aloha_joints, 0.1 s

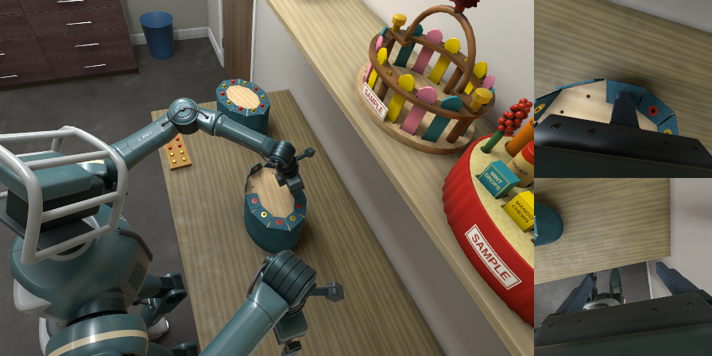R joints -14 140 38 91 -41 100 -151, 385 -288 413, 0 0 -100, 0 -100 0, 110. L joints 107 21 -109 69 -86 70 -133, 637 134 176, 34 0 -94, 0 -100 0, 0. Torso joints 344. Base. Camera 263 -437 1080, 26 56 -79, 94 -33 7
[1.859, 0.374, -1.908, 1.196, -1.494, 1.218, -2.320, 0.00, -0.241, 2.438, 0.659, 1.596, -0.711, 1.749, -2.628, 1.00, 0.344, 0.000, 0.000, 0.000]

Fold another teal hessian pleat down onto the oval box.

[1.860, 0.356, -1.895, 1.137, -1.476, 1.239, -2.364, 0.00, -0.241, 2.438, 0.659, 1.596, -0.712, 1.749, -2.629, 1.00, 0.344, 0.000, 0.000, -0.001]
